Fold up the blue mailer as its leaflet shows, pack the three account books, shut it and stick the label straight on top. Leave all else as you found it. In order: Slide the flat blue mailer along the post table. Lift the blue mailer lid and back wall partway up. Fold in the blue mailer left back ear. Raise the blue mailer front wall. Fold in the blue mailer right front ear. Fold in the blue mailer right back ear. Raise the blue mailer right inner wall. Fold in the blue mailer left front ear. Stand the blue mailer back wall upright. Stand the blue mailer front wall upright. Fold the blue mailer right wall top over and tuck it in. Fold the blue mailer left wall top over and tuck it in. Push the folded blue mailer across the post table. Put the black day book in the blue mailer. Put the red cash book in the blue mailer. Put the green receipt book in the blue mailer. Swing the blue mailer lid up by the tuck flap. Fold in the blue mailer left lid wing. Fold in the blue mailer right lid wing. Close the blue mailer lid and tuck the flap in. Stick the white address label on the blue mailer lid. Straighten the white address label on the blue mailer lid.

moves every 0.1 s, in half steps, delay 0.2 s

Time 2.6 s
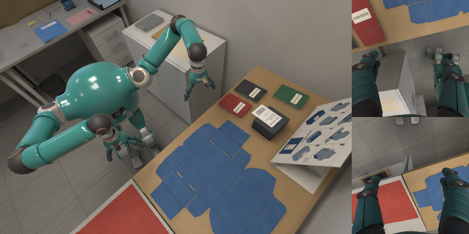C556 R420683330500600499589501545126t500425646i512574647m488574647e349637305 L505677399500600499411500454126t500575645i512426647m488426647e485631471

hold
R500494500e505510495 L500494500e496490501
R500478500e512522493 L500480500e489470502
R500462500498500500500e518520494 L500462502e487456501
R498450500e519510498 L498450501498500500500e491452502
R498450500e516496502 L500450500e496452501
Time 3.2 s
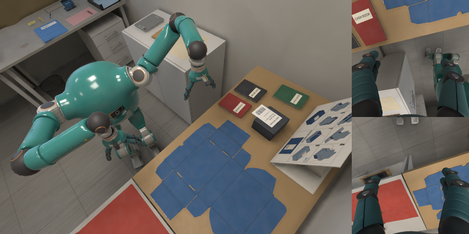C556 R420680330500600499589501545126t500425646i512574647m488574647e351639305 L505674399500600499411500454126t500575645i512426647m488426647e484628471

R500456500e511488505 L500456498e498454500
R500464498e509488504 L500462500e500458498
R500470498e509494504 L500468500e502460500
R500480498e509500504 L500480498502500500500e502460499
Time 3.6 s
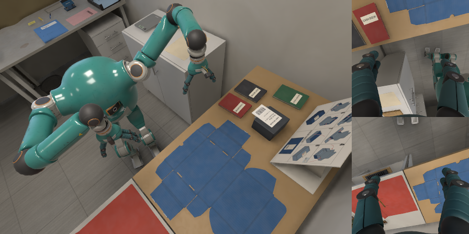C556 R420669330500600499589501545126t500425646i512574647m488574647e354639305 L505663399500600499411499454126t500575645i512426647m488426647e483618471

R500498500e508512502 Le501476496
R500504500502500500500
R500502500
hold
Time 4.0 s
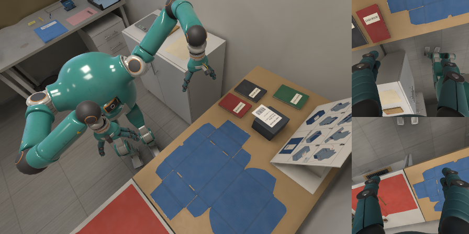C556 R420666330500600499589501545126t500425646i512574647m488574647e356639305 L505660399500600500411500454126t500575645i512426647m488426647e483610471

hold
hold
R502500499498502500500
R505500495497504495500
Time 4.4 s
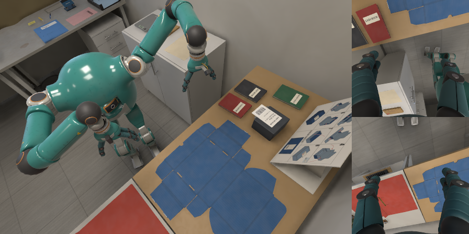C556 R420666330500600500589500545126t500425646i512574647m488574647e356640305 L505660399500600499411500454126t500575645i512426647m488426647e483611471

R511502490496508493500
R516504485496512489500 L500500500
R521504482495516485500e485496494
R522502476493520480500e479490493
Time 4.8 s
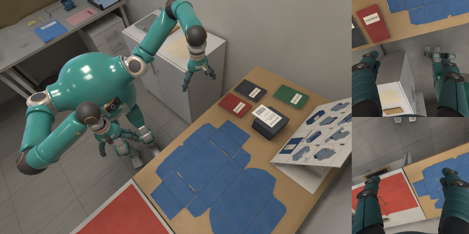C556 R422666328504600497591498541126t500425646i512574647m488574647e355640305 L505660399500600499411500454126t500575645i512426647m488426647e483611471

R525500471491522477500e477492492
R531500466490524473500e475492492
R534498461491526469500e473494492
R535494455490526465500e467494490
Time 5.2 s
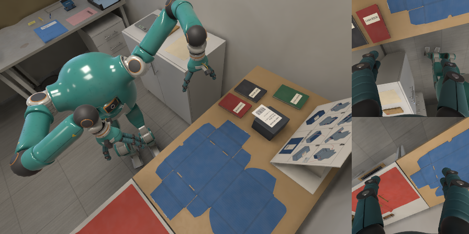C556 R427667323518598490595485528126t500425646i512574647m488574647e352638304 L505659399500600499411500454126t500575645i512426647m488426647e483610471

R536488453488524462500e465488492
R536482451489524458500e459492490
R534474451490522455500e459490490
R532472452491518453500e457490492
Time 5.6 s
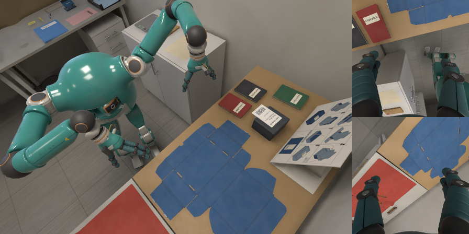C556 R436665312541589477591461512126t500425646i512574647m488574647e345637302 L505660399500600499411500454126t500575645i512426647m488426647e483611471

R530464454489514450500e455494491
R524458460491510451500e454490495
R520456470494504449500e451490497
R515448479492496449500e445492497
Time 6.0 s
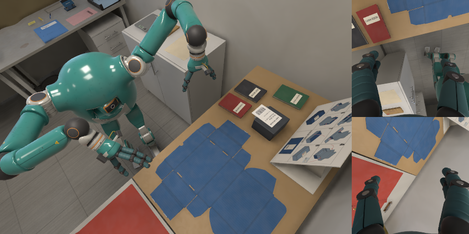C556 R444657302565567465573431505126t500425646i512574647m488574647e336635300 L505660399500600499411500454126t500575645i512426647m488426647e483610471

R510446492491488451500e447492500
R507444506490480455500e447496500
R501442521485474457500e452498501
R498446534480466462500e454494503
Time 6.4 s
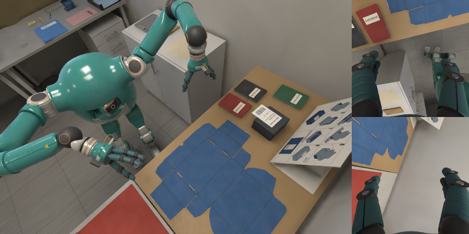C556 R447645298587536466542410512126t500425646i512574647m488574647e325633300 L505660399500600499411500454126t500575645i512426647m488426647e483611471

R493452548475458467500e456498504
R488462559467456474500e466500504
R484470566460454480500e472500504
R484484568454454487500e479498503
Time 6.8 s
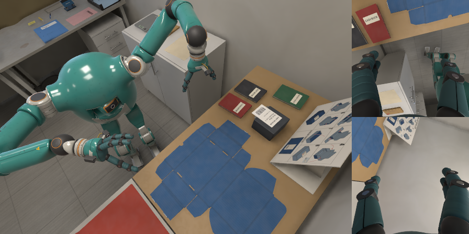C556 R446634307599508488511406534126t500425646i512574647m488574647e315632300 L505660399500600499411500454126t500575645i512426647m488426647e483610471

R481504563448456494500
R478522558445458499500
R474536549444462503500e487502501
R471552536442464509500e489500502
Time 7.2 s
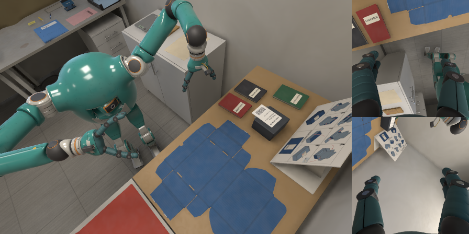C556 R442632323598502521488425565126t500425646i512574647m488574647e310631301 L505660399500600499411500454126t500575645i512426647m488426647e483610471

R468566523441466515500e492504500
R465576510442470519500e494502501
R462584495443474523500e496500501
R458588478443478525500e491498502
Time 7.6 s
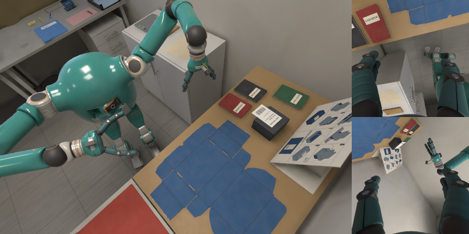C556 R435645330588523541472456585126t500425646i512574647m488574647e308632301 L505659399500600499411500454126t500575645i512426647m488426647e483610471

R455586463444482528500e491498502
R452584450445486532500e494502501
R451578437449492533500e496500501
R449568428451496532500e493496502
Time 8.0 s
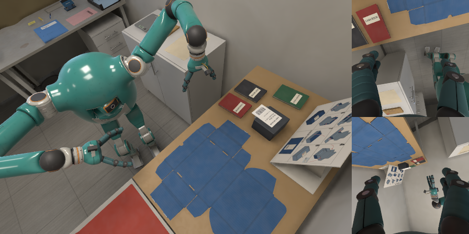C556 R425665324574556537463488592126t500425646i512574647m488574647e306632302 L505660399500600499411500454126t500575645i512426647m488426647e483610471

R446560423453498532500e498498501
R447550421458500531500e496500501
R449538420460502530500e496500501
R449528422462504528500e496500501
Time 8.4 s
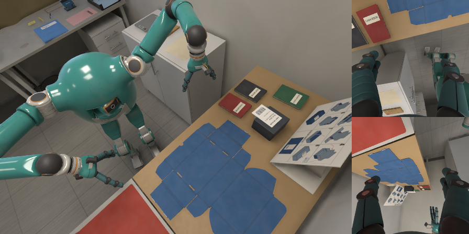C556 R413680307557581514460512591126t500425646i512574647m488574647e305633302 L505659399500600499411500454126t500575645i512426647m488426647e483610471

R450520426465508527500e496500501
R453514431467508525500e500500500
R457508438472508522500
R462502446475508519500
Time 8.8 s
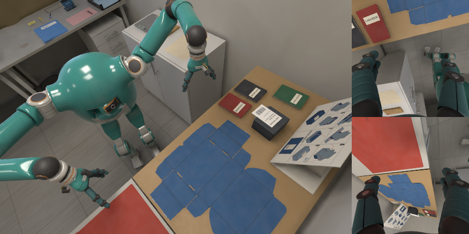C556 R402686290539591488459529586126t500425646i512574647m488574647e303633302 L505660399500600499411500454126t500575645i512426647m488426647e483610471

R466500453478508515500e500502500
R472498462482506514500
R476498470487506511500
R483496477490504508500
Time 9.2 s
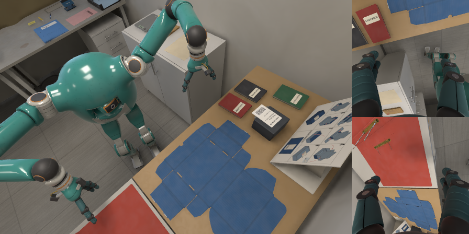C556 R393686277525592470459539583126t500425646i512574647m488574647e303633302 L505660399500600500411500454126t500575645i512426647m488426647e483611471

R487498485492504506500
R492498490495502503500
hold
hold
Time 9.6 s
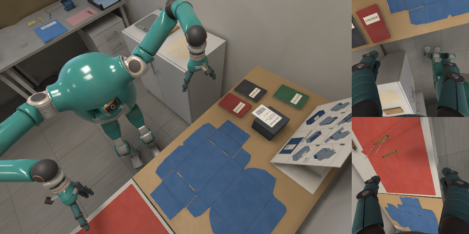C556 R389686273519591463459542581126t500425646i512574647m488574647e303632303 L505660399500600499411500454126t500575645i512426647m488426647e483611471

R501494502t500501500i500499500m500499500 L484514455493476502500t500498500i500502500m500502500
R501490502t500510500i500490500m500490500 L468528410487452503500t500490500i500510500m500510500
Rt500512500i500488500m500488500 L467532404486450505500t500488500i500512500m500512500
Rt500511500i500489500m500489500 L472526419486458505500t500489500i500511500m500511500
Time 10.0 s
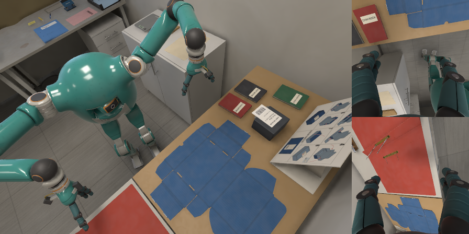C556 R389685273519591462459542581126t500426646i512573647m488573647e303632303 L502662392499600496417497444126t500574646i512428647m488428647e485611469

Rt500508499i500490499m500490499 L472522428487462503500t500492500i500511500m500511500e564578447
Rt500506500i500489500m500489500 L479516442489468502500t500494500i500511500m500511500e575618436
Rt500506500i500489500m500489500 L487514452489474502500t500495500i500511500m500511500e559614434
Rt500506500i500488500m500488500 L486514456491476502500t500494500i500511500m500511500e534576444
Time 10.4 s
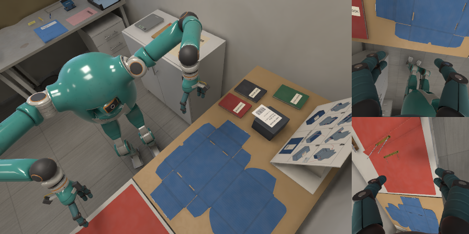C556 R389684273519591462459542581100t500440646i512557647m488557647e303632303 L496667375499599487439488421100t500560646i512443647m488443647e497622457

Rt500507500i500489500m500489500 L484514457493476502500t500493500i500511500m500511500e519544453
Rt500508500i500489500m500489500 L483514453491474502500t500492500i500511500m500511500e513530456
Rt500508500i500488500m500488500 L475522430487462503500t500492500i500511500m500511500e513540437
Rt500509500i500488500m500488500 L467530406485450505500t500491500i500505500m500505500e511548410
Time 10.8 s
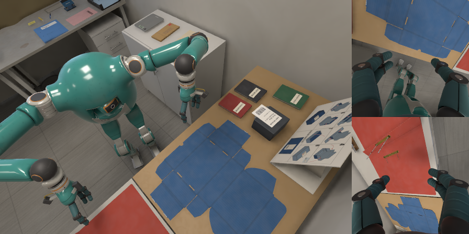C556 R389684273519591462459542581080t500447646i512544647m488544647e303632303 L493670364500598481455483412080t500553646i512456647m488456647e507641445

Rt500509500i500488500m500488500 L460534392482444506500t500491500i500505500m500505500e504552396
Rt500509500i500488500m500488500 L459534389482442506500t500491500i500504500m500504500
Rt500511500i500487500m500487500 L460534392482442506500t500491500
Rt500512500i500493500m500493500 L462530392480442506500t500495499i500506499m500506499
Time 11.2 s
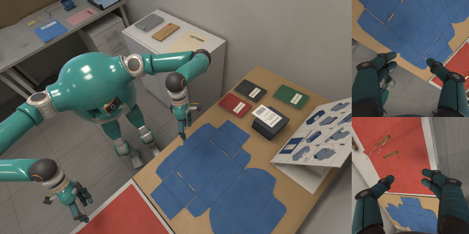C556 R389684273519591462459542581055t500458646i512530647m488530647e303632303 L485677343505596471491472405061t500542646i512464647m488464647e508650426

Rt500512500i500494500m500494500 L462532392480442506500i500501500m500501500
R500500500t500513500i500496500m500496500 L463532399482446506500t500494499i500504499m500504499
Rt500503499i500497499m500497499 L478520437489466504500t500498500i500499500m500499500
Rt500509497i500491497m500491497 L493506480
